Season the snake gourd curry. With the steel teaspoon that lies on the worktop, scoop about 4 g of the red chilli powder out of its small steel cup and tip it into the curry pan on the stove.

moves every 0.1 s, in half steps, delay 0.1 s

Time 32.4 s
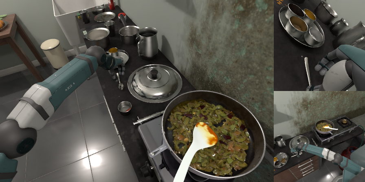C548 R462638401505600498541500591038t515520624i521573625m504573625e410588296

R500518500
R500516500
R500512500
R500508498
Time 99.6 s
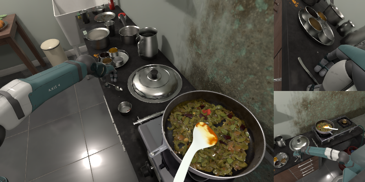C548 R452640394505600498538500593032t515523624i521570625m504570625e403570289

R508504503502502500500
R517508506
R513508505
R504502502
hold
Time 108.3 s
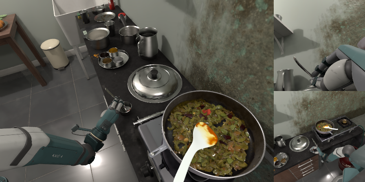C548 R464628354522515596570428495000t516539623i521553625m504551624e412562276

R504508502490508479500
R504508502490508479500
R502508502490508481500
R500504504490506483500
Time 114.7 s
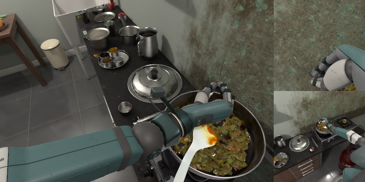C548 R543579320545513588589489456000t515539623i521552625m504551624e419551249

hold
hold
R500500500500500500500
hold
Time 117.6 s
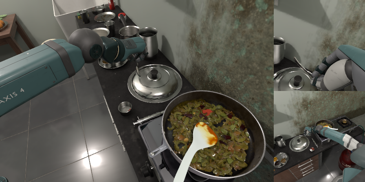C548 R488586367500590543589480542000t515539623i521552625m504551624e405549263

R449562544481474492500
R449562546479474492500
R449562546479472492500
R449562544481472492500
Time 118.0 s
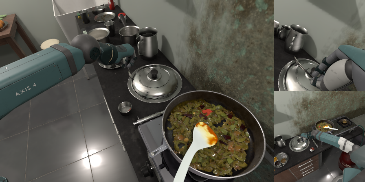C548 R477599376498596529577484561000t515539623i521552625m504551624e405553269

R449560542481474492500
R450560542481472492500
R451562544481472492500
R449562544483472494500
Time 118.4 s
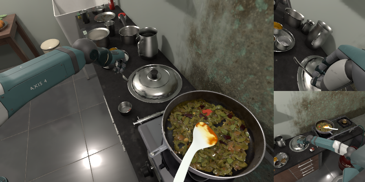C548 R466615385500599512560491580000t515539623i521552625m504551624e405561280

R450564540485474494500
R454566538485476494500
R463566528489480495500
R474564521493486495500
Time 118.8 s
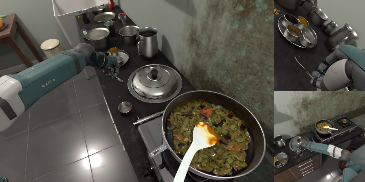C548 R457627392503600502545497589000t515539623i521552625m504551624e404567286

R485554512496492498500t499512496m501494497
R493544505498496500500
R498526500
R500512498t499514495
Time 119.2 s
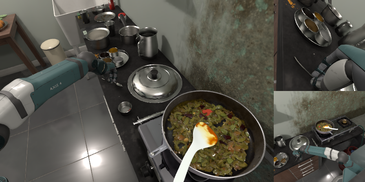C548 R453639395505600498538500592000t515539624i521552624m504550624e404572290

R500508498t503510496i500495498m500499500
Rt502504499i500498500m500501501
Rt502501500i500499500
R500502500500500500500t501502500
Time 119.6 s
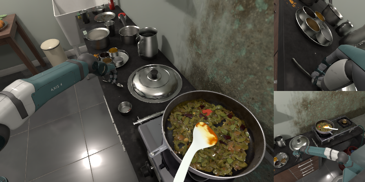C548 R453640395505600498538500592000t514542623i521551624m504550624e404572290

Rt501504499
Rt501500500i500502500m500504501
Rt501490501i500511501m500512502
Rt501483501i500517501m500517501
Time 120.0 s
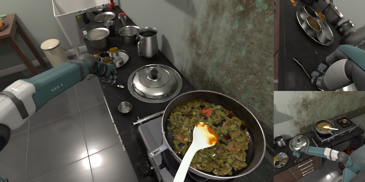C548 R453640395505600498538500592000t514541623i521552625m504552625e404573290

Rt500484501i500516501m500514500
Rm500510500
Ri500504500
Rm500502500
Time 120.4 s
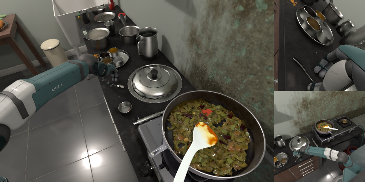C548 R453640395505600498538500592030t515524625i521570626m504569625e404573290

hold
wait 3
R500492498t500490500i500510500m500510500
R500484498t500478500i500522500m500522500
R501472494500498498500t500478500i500522500m500522500
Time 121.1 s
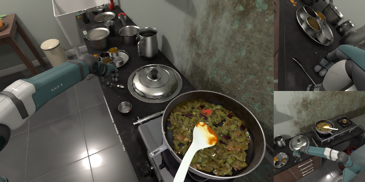C548 R453639395505600498538500592042t515519625i521576626m504576625e404572290

R501464490500494496500
R503462477499488490500
R506466465498484484500
R507474455496480480500
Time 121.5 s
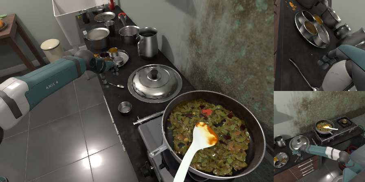C548 R454632392511599498533499595079t515500625i521594626m504594625e403565285

R508478449495476478500
R510482447493474475500
R512484444493476475500
R511486442495476474500
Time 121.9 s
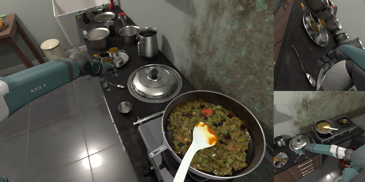C548 R457628381528596498515498599080t515499625i521594626m504594625e400555276

R511486438497478472500
R511488434499480472500
R512492432499482472500
R516494430501482470500
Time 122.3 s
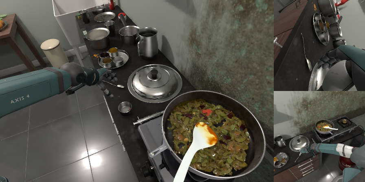C548 R460625368547588503499498600080t515499625i521594626m504594625e396546265

R516496430500484468500
R515498436501488472500
R512498446499490476500
R510500461500494482500
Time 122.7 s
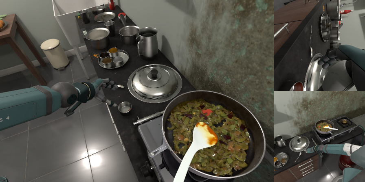C548 R463624355565576509488499599080t515499625i521594626m504594625e392541255

R507500473499496488500
R505500487
hold
hold
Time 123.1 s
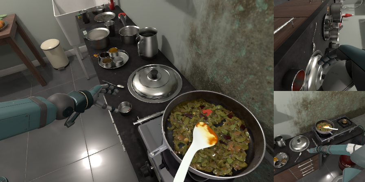C548 R464623350570571511485500599080t515499625i521594626m504594625e391540253

R506510499
R510524501500502500500
R514538502
R516548502502502500500
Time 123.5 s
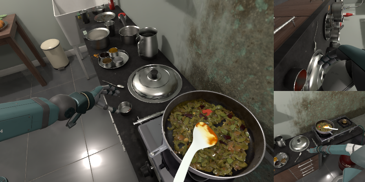C548 R465626350570571510485500599080t515499625i521594626m504594625e392540255

R518550502500502500500
R518546502500502500500
R514530502
R508518501500502500500
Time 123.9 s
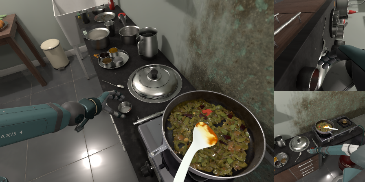C548 R469637351570571509487500599080t515499625i521594626m504594625e398545261

R504508500
hold
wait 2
Rt500504500i500496500m500495500
hold
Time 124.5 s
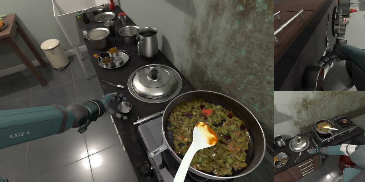C548 R470638351570571508488500599080t515500625i521594626m504594625e398545261

Rm500495500
Rt500503500i500496500m500495500
Rt500503500m500495500
Rt500503500i500496500m500495500
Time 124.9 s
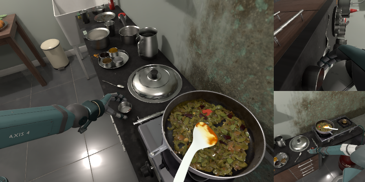C548 R470638351570571508488500599069t515504625i521589626m504587625e398545261

Rt500503500i500496500m500495500
Rt500503500i500496500m500495500
Rt500503500i500496500m500495500
Rt500504500i500496500m500495500
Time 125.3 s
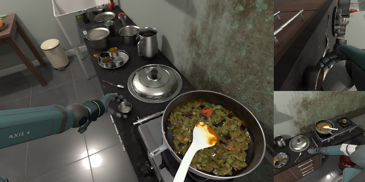C548 R470638351570571508488500599061t515507625i521585626m504582625e398545261

Rt500504500i500495500m500495500
Rt500504500i500495500m500495500
Rt500499500i500495500m500500499
Ri500495500m500501500
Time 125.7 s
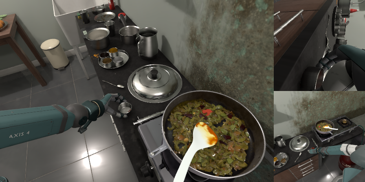C548 R470638351570571508488500599054t515509625i521578626m504578626e398545261

Ri500498500
Rt501509499i500496499m500497499
Rt501517499i500492499m500494499
Rt501522497i500488497m500492498
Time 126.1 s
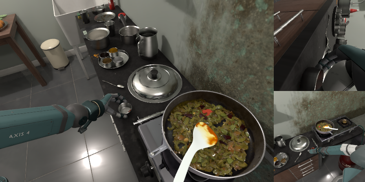C548 R470638351570571508488500599054t515508625i521576626m504578625e398545261

Rt501520498
Rt501521497i499486497m500491498
hold
hold
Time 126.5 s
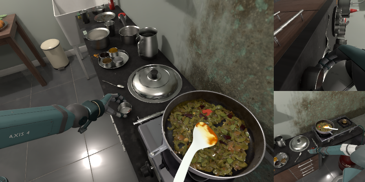C548 R470638351570571508488500599051t515511624i521576625m504577625e398545261

R500496500
R500490500502502502500
R502486500505504506500
R504484500505508509500
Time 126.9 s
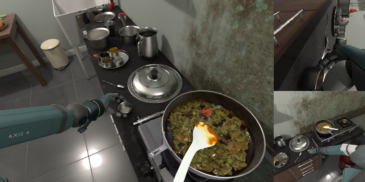C548 R470638351570571509488500599050t515511624i521576625m504576625e398545261

R506484499508514515500
R506486499512518519500
R506490499515520522500
R508492499513522525500
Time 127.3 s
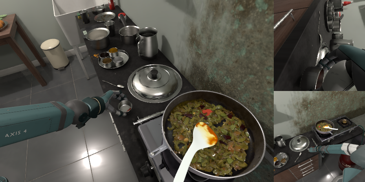C548 R471635351563577507498493600050t515511624i521576625m504576625e398544260

R508492499513522525500
R508492497515522522500
R508492497515524522500
R508492499515524522500
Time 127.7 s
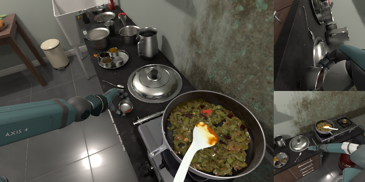C548 R472634351549587506516484597050t515511624i521576625m504576625e399544259

R508492499515524522500
R508492497515524522500
R510492497515524522500t500521497
R510494497515524522500
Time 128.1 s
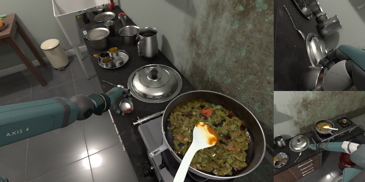C548 R473632350535593509536478591050t515511624i521576625m504576625e399544259

R508494497514524520500
R507494495514524520500
R507494495514524520500
R508494497515524522500
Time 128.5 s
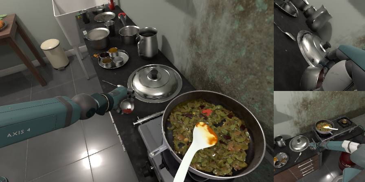C548 R474631350521597514555476580050t515511624i521576625m504576625e400544258

R508494497515524522500
R509494495514524520500
R509494495514524520500
R507494495514524520500
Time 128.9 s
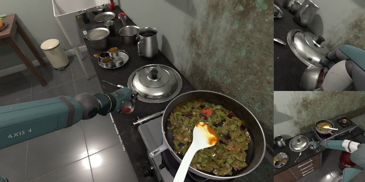C548 R476630350509597522572479566050t515511624i521576625m504576625e401544258

R507496495514524520500
R507496495514526520500
R507496495514526520500
R507496495514526520500
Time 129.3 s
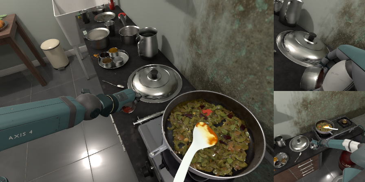C548 R477629349498594533587486547050t515511624i521576625m504576625e402544257

R507494495514526520500
R507494495514524520500
R506496495514524518500
R505496493514526518500
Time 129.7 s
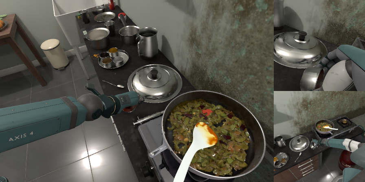C548 R478628349491590543595494531050t515511624i521576625m504576625e402544257

R505496493516526520500
R505496493514526520500
R506498495514526518500
R507496495514526518500
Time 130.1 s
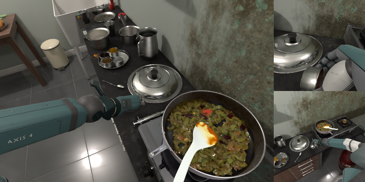C548 R479627348487582556599508510050t515511624i521576625m504576625e402544256

R505496493514526518500
R505496493514524518500
R504498496514520513500
R502498496513514507500
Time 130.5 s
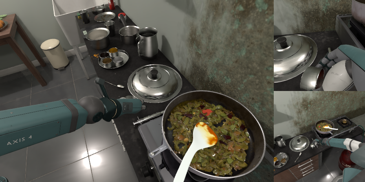C548 R480626348488573567597521494050t515511624i521576625m504576625e402544255

R500498496511504495500
R500498498510496485500
R500500498507490475500
R498500498507486471500
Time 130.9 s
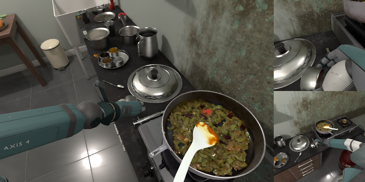C548 R480625347494568573598516493050t515511624i521576625m504576625e401543254

R496500498504486467500
R496500500504486467500
R496502500504488467500
R496502500504490467500
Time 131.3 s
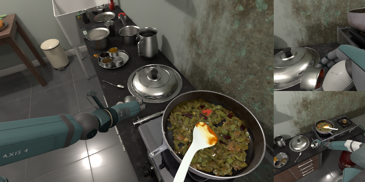C548 R480625347502566575600492504050t515511624i521576625m504576625e401543254

R496500500504490465500
R496502498504490465500
R496502498504492465500
R496500500504494465500
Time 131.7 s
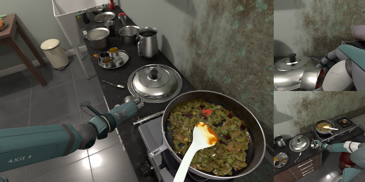C548 R480625347512563577595470510050t515511624i520576625m504576625e402544255

R496502500502494466500
R496504500502496466500
R496502500504496465500
R496502500504498463500
